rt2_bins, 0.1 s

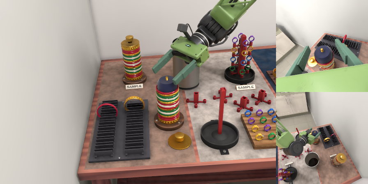R 929 -41 1033, 20 92 -34, 98 -20 3, 80. Base. Camera 464 584 1515, 56 -60 -57, -77 -63 -10

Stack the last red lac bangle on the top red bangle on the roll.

0 134 132 134 115 124 135 60 128 128 128
